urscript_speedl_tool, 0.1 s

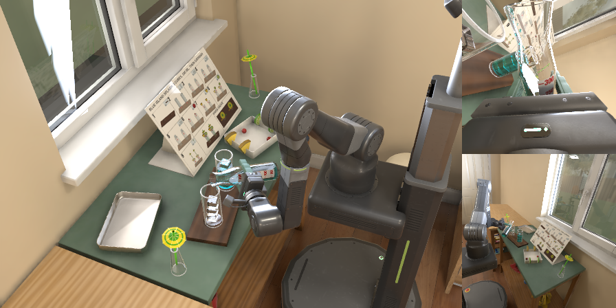R -34 1057 1084, -29 5 96, 27 -95 13, 57. Base. Camera 1220, -4 67 74, 100 6 0

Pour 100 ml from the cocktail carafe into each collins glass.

speedl(in_tool([0.003, 0.004, 0.004, -0.02, 0.01, -0.08]), a=5)
rq_move(147)
set_base([0.000, 0.000, 0.00])
